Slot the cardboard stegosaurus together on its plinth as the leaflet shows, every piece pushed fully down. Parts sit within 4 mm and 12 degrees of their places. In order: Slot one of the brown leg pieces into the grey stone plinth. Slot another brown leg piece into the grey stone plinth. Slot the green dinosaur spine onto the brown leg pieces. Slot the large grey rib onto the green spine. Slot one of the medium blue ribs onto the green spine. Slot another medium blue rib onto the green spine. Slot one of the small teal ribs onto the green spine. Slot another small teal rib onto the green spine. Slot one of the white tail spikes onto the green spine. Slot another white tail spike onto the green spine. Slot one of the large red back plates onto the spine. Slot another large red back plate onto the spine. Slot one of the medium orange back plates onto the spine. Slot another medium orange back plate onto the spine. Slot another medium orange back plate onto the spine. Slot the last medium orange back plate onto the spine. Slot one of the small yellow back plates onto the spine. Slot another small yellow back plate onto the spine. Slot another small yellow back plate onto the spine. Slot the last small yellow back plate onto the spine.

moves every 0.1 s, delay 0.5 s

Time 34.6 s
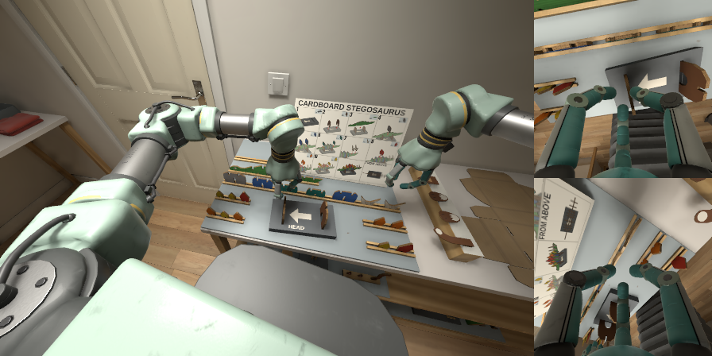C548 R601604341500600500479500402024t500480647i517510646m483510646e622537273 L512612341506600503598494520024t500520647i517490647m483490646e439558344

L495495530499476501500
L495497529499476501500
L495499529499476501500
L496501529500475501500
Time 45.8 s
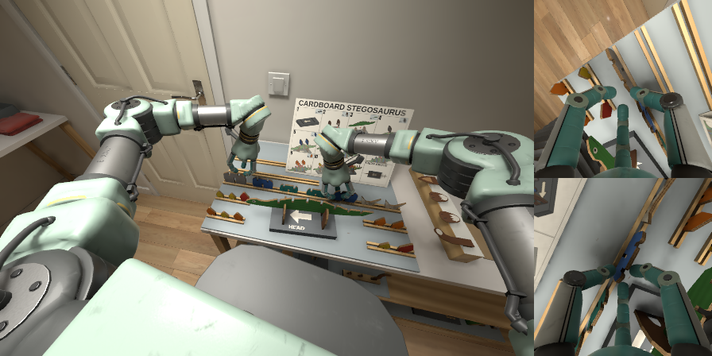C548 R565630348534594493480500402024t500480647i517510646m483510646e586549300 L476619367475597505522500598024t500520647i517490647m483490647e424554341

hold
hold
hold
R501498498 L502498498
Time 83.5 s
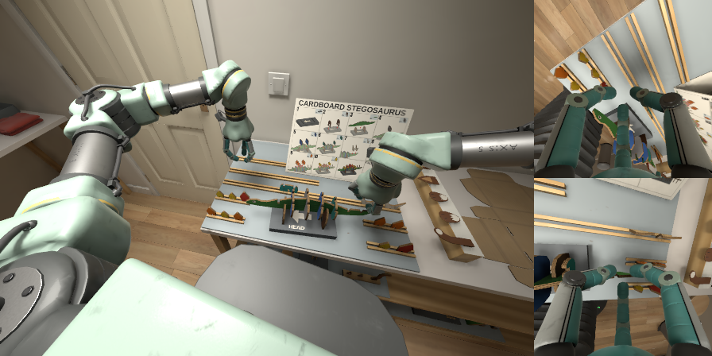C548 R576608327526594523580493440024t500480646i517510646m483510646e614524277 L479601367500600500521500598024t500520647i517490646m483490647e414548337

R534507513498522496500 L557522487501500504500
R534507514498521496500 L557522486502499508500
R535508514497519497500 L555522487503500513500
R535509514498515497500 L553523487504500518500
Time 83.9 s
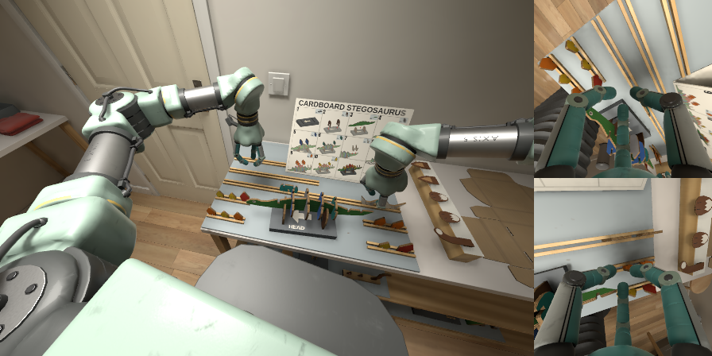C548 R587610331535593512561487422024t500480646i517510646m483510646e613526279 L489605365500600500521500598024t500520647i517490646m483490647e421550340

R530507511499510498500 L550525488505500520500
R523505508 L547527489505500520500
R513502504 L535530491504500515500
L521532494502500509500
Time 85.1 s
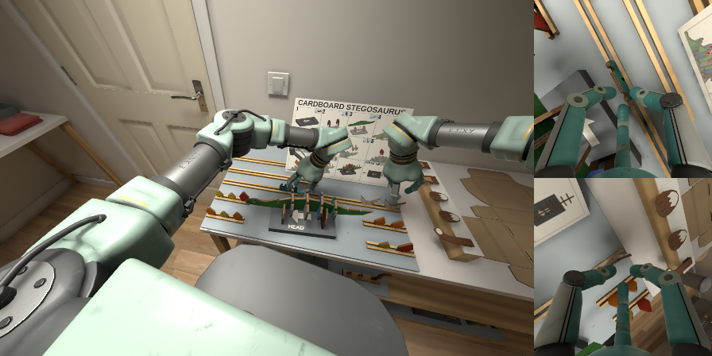C548 R609616340542591492527479406024t500480646i517510646m483510646e609533285 L527631356466594506520500598024t500520647i517490646m483490647e479560340

hold
R498498500 L498499499
L497499500
hold
R498498499
hold
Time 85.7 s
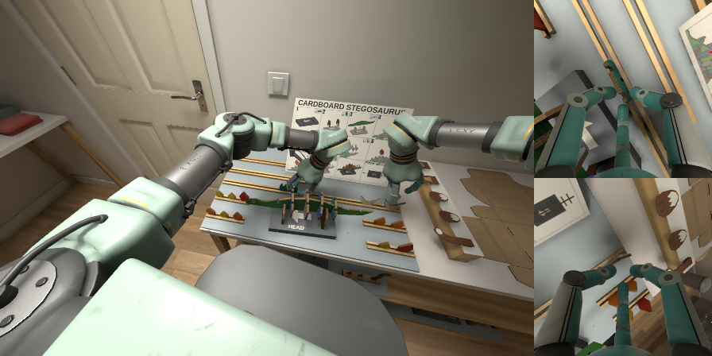C548 R609616340541591492527479406024t500480646i517510646m483510646e609533285 L527632356466594507520500598024t500520647i517490646m483490647e479562339

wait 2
R499505499 L499498499t500495500i496503500m504502500
R499512499 L499498499499500499500
R499525498 Lt500494500i496503500m505503500
R499532498 Lt500494500i496503500m505503500
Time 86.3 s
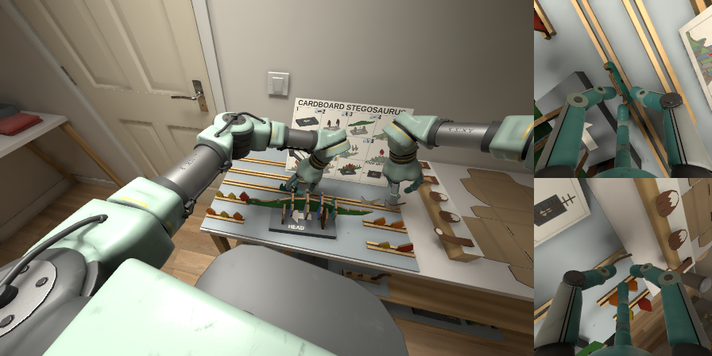C548 R609616340541591492527479406024t500480646i517510646m483510646e608533285 L527632357466594507520500598024t500520647i517490646m483490647e478562340

R499536498 Lt500495500i496502500m505503500
R499532499 Lt500499499i499500499m501501499
R499525499 Lt500490494i487507492m513508492
R499518499 Lt500481488i478514483m522514483
Lt500477486i475516480m526516479
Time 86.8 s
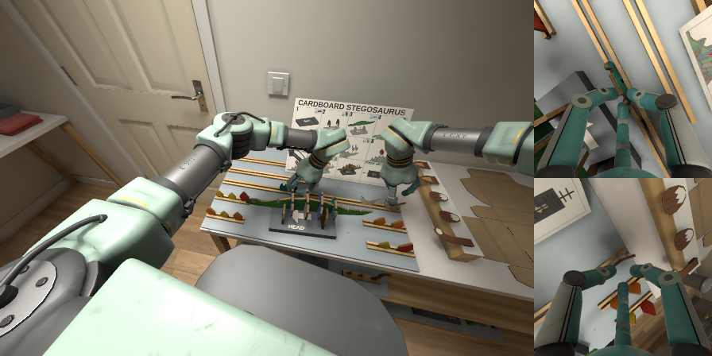C548 R609621340541591492527479406024t500480646i517510646m483510646e608536285 L527632357467594506520501598014t500514647i513493647m487492647e478562340

L499498499t500475484i476516479m526517477
R499499499 L499496499t500475483i476516478m526517476
L499493499
L499486499500501500500
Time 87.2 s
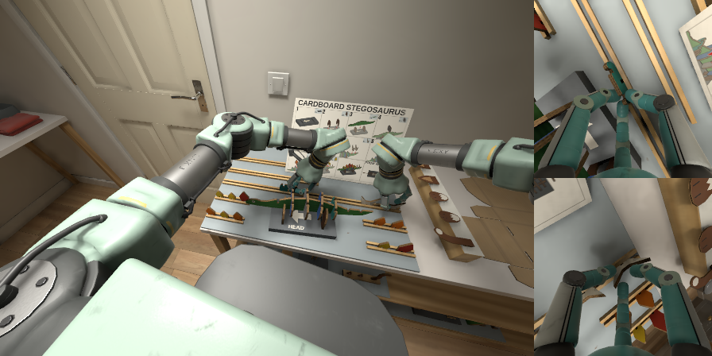C548 R609632340541591492527479406024t500480646i517510646m483510646e608544287 L527632357467594506520501598005t500512646i507494644m493494645e478562340

L499478499500502500500t500476484
L498467498500508500500
L498461498500514500500
L497460497500520500500
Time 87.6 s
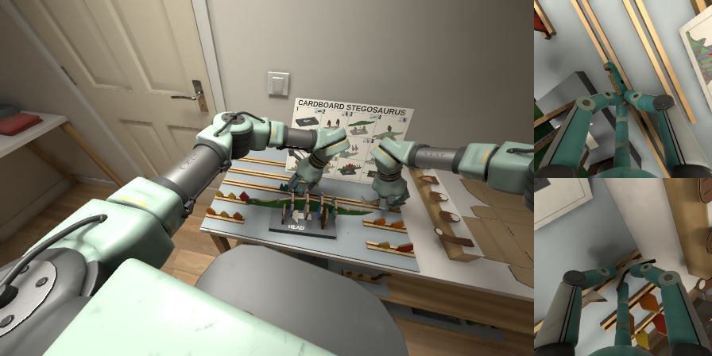C548 R609634340542591492527479406024t500480646i517510646m483510646e608546287 L527632357467594506520501598001t500510645i505495643m494495644e478562340

L497465496500523500500
L496470494500524500500
L496472493500524500500
L494474491500524500500
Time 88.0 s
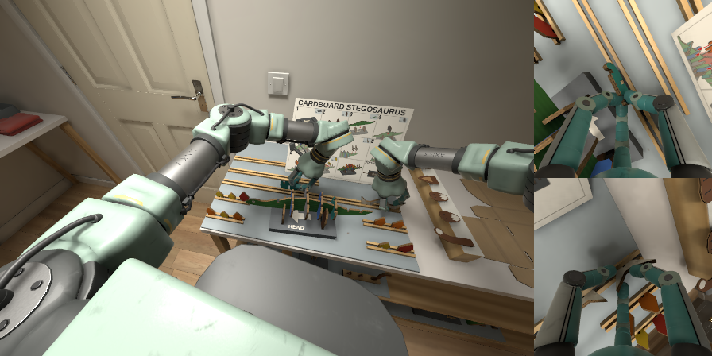C548 R609634340541591492527479406024t500480646i517510646m483510646e608546287 L527624357467594508525501597001t500510645i505494643m494494644e477557340

L492475489500524500500
L490477486500524500500
L489479484500523500500
L488481482499524500500
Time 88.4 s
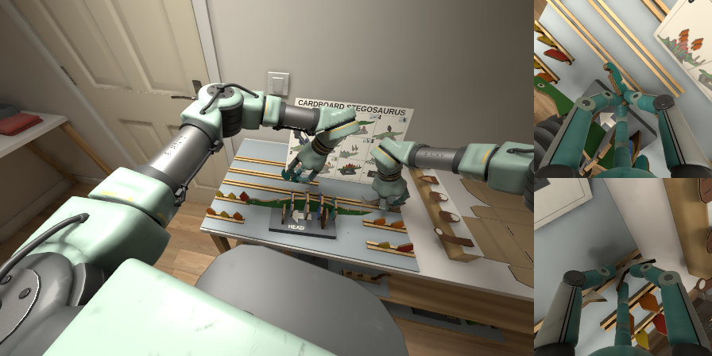C548 R609634340541591492527479406024t500480646i517510646m483510646e608546287 L526613356471594516549500587001t500510645i505495643m494494644e474547341

L487484481499524500500e479490502
L486486479500524500500e479492502
L485489478500523500500
L485490477500523500500
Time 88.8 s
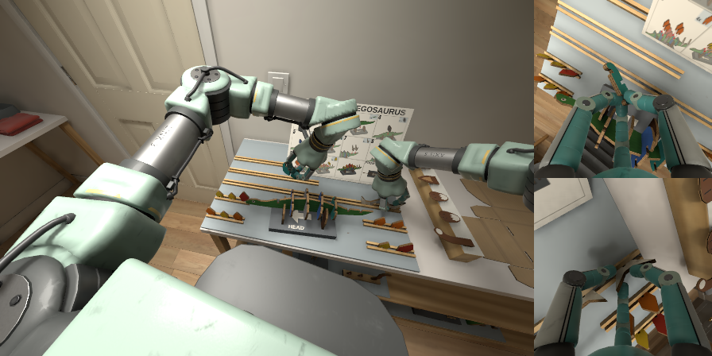C548 R609634340541591492527479406024t500480646i517510646m483510646e608546287 L524605352476594524572500570001t500510645i505495643m494495644e469539342

L484492477499524500500
L484494477499524500500
L484496477500524500500
L484497476500524500500
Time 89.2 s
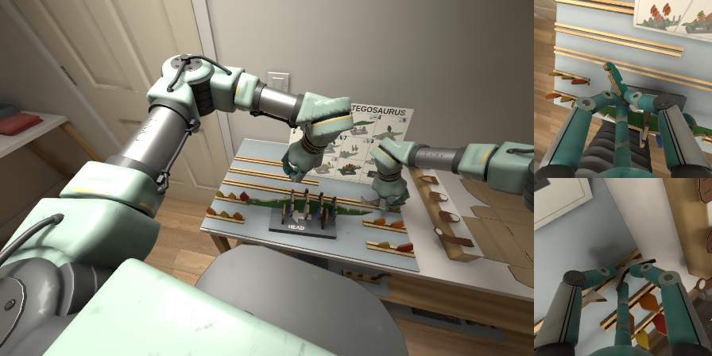C548 R609634340541591492527479406024t500480646i517510646m483510646e608546287 L520600346484594529588500547001t500510645i505495643m494495644e462535343

L483498474500523500500
L481502471500521500500
L481506470500517500500
L485511477499511500500
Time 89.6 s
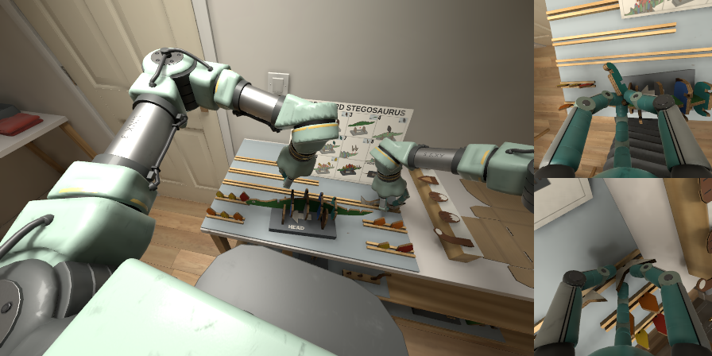C548 R609634340542591492527479406024t500480646i517510646m483510646e608546288 L515598339493594532598500520001t500510645i505494643m494495644e455532343

L491514486
L497511495
L499506498
hold
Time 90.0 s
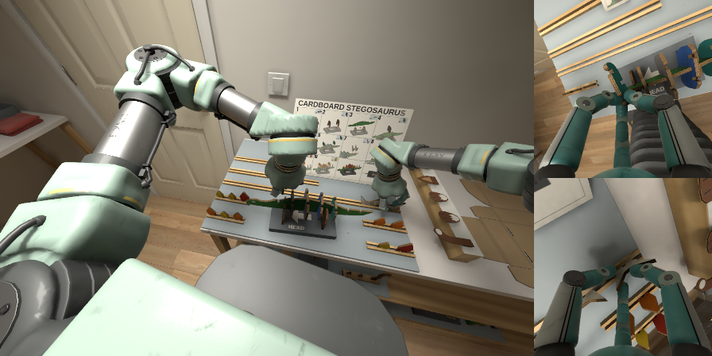C548 R609634340542591492527479406024t500480646i517510646m483510646e608546288 L510598330502594534600500494001t500510645i505494643m494495644e449531343

hold
hold
L499499499501501500500
hold
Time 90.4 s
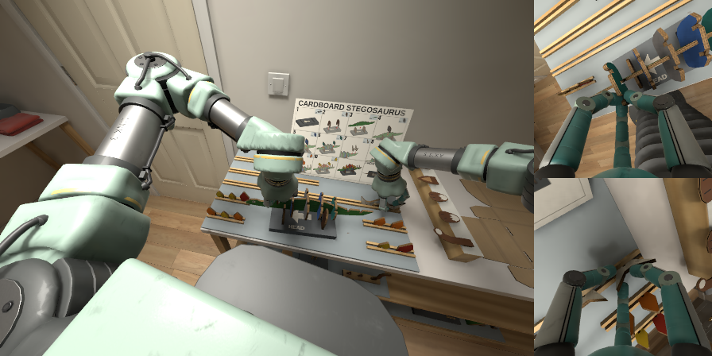C548 R609634340542591492527479406024t500480646i517510646m483510646e608546288 L507603326504594533599500487001t500510645i505494643m494495644e447534343

L500499499
hold
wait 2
R500499499t500504500i497498500m503498500 L500500497504499499500
R500500499501500499500m504498500 L501501496507499499500
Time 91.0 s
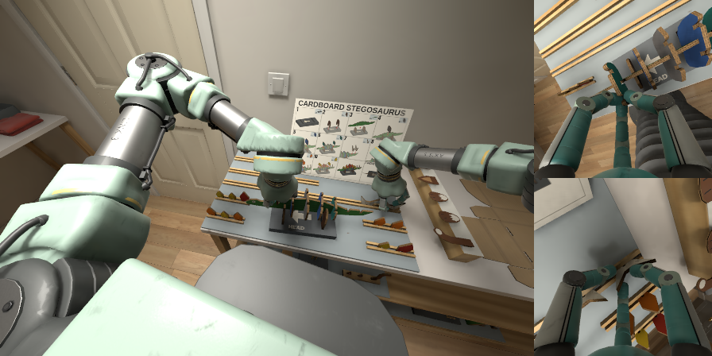C548 R609634340542591492527479406024t500480646i517510646m483510646e608546288 L507603326504594533599500486001t500510645i505494643m494495644e447534343

Rt500504500i497498500m504498500 L501503496508499499500
Rt500504500i496498500m504498500 L501504497
Rt500504500m504497500 L500505498
Rt500504500i496498500m504497500 L499505499
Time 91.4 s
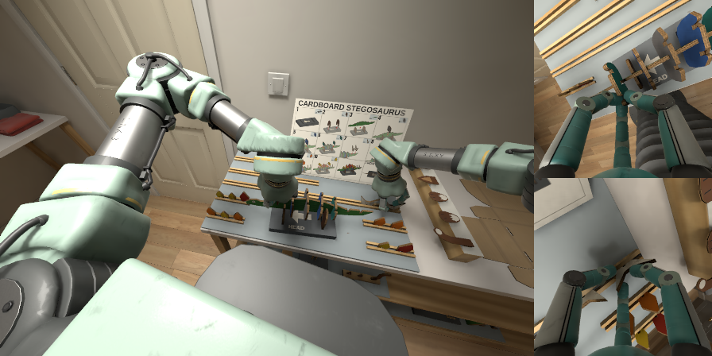C548 R609634340542591492527479406024t500480646i517510646m483510646e608546288 L507603326504594533599500486001t500510645i505494643m494495644e447534343

Rt500504500i496498500 L499506499
Rt500501500i500499500m501499500 L499507499
Rt500509495i487492492m513493492 L500509499
Rt500518489i477486483m524486482 L500511499
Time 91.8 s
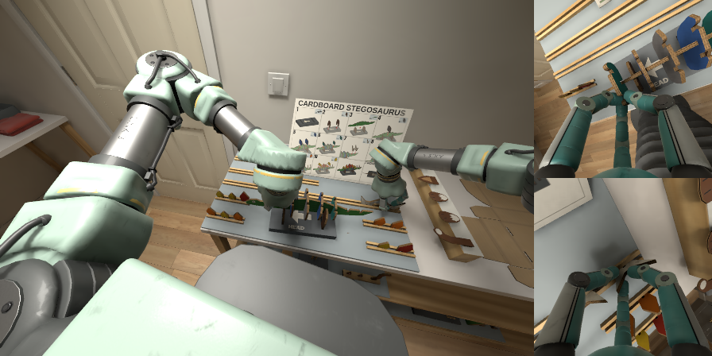C548 R609635340542590493527480406014t500486646i513508646m488507647e608546288 L507604325505591540599500487001t500510645i505494643m494495644e451533343

Rt500520488i476487482m525485480 L500512499
Ri482490487 L499513499
Ri484491489 L499512499
Ri484492490m522484482 L499512499
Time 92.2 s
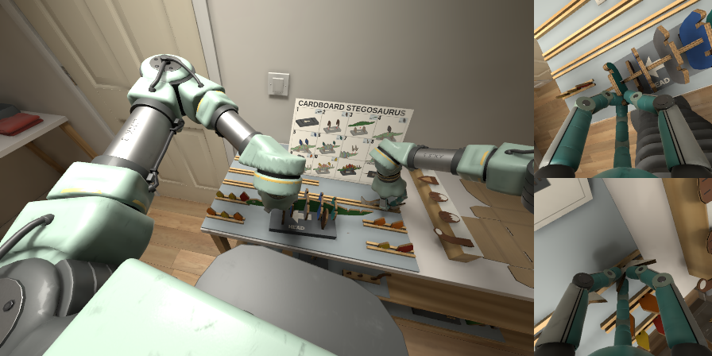C548 R609634340542590493527480406009t500488647i511507647m490506647e608546288 L507607325505591540599500487001t500510645i505494643m494495644e452535343

Ri485492490 L500512499
Rm521484482 L500512499
Ri486492491 L500508499
Rt500517489i486493491m520484483
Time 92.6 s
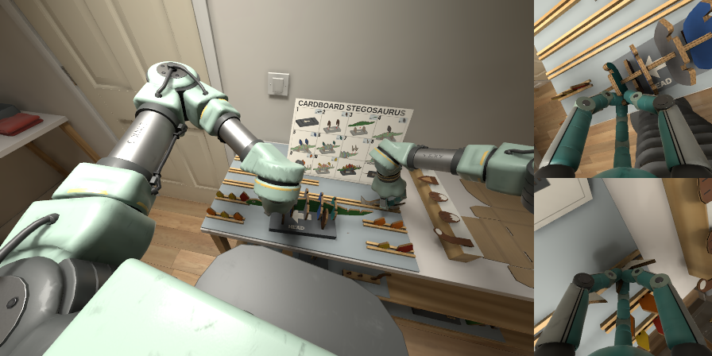C548 R609634340542590493527480406000t500491645i505503643m493505645e608546288 L507611325505591540599500487001t500510645i505494643m494495644e453538344

hold
hold
hold
Ri486493492m520482482
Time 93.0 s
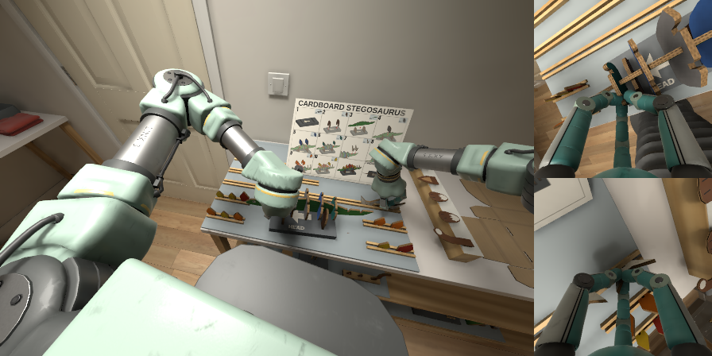C548 R609634340542590493527480406000t500491645i505503643m493505645e608546288 L508615325505591540599500487001t500510645i504494643m494495644e454541344

L500499499
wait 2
R500490499500501501500t499518489i488494493 Lt500487493i487509491m514510490
R499480498500502501500 L500498499t500501500i499500500m501500500
R496468498500508501500t499518489i488495493m519482482 Lt500501500i501499500m499499500
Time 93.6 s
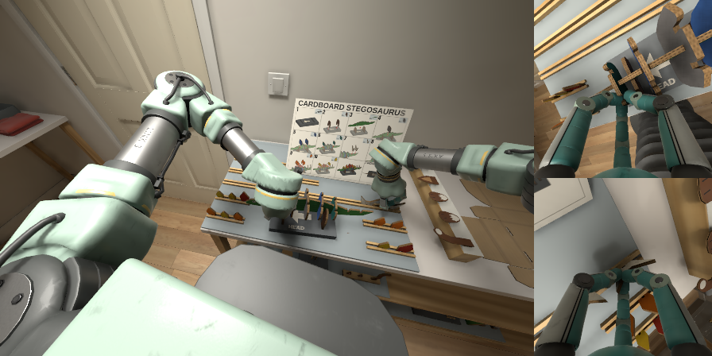C548 R609634340542590493527480406000t500491645i505503643m493505645e608546288 L508616325505591540599500487001t500510645i504494643m494495644e454542344

R491463497500514500500 Lt500502500i502499500m498499500
R488465496500520500500t499517489i489495493m518482483 Lt500503499i503498499m498499499
R487471495500523500500 Lt500505500i506498501m494498500
R487477495500524500500t499517489i490496494 Lt500507500i508498502m493498501
